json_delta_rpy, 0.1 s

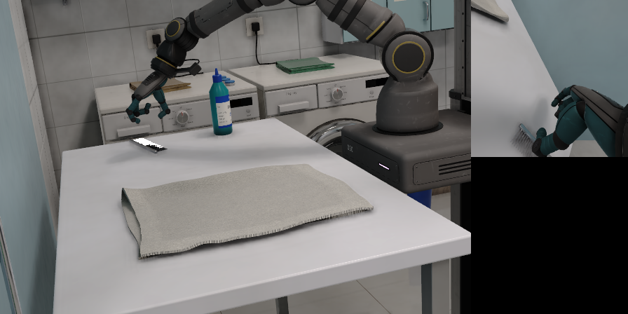R 593 -239 80, 3 -14 -99, 96 27 0, 30, tips 13 10 91, 13 68 92, 5 36 62. Camera 722 1164 374, -22 -94 -28, -96 25 -10

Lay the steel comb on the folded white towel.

{"arm": {"position": {"x": 0.7, "y": -16.6, "z": -14.9}}}
